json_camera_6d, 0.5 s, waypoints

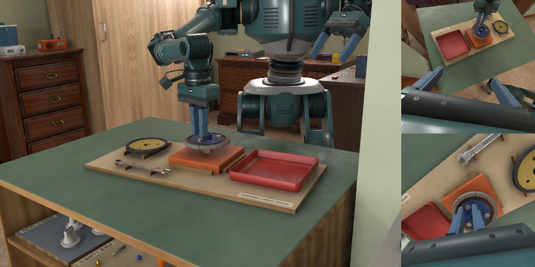R -2 -7 1009, 5 95 29, -64 -20 74, 18. L 337 -208 1052, -53 85 3, -36 -25 90, 110. Base. Camera 396, -4 -95 -30
{"right": {"position": [-0.002, -0.007, 1.009], "rotation": [-0.768, 0.223, -0.601, -0.639, -0.198, 0.743], "gripper": 0.018}, "left": {"position": [0.337, -0.208, 1.052], "rotation": [-0.771, -0.463, -0.437, -0.358, -0.253, 0.899], "gripper": 0.110}, "base": [0.000, 0.000, 0.000]}

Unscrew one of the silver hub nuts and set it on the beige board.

{"right": {"position": [-0.001, 0.005, 1.013], "rotation": [-0.864, 0.186, -0.468, -0.501, -0.232, 0.834], "gripper": 0.018}, "left": {"position": [0.337, -0.208, 1.052], "rotation": [-0.771, -0.463, -0.438, -0.358, -0.253, 0.899], "gripper": 0.110}, "base": [0.000, 0.000, 0.000]}
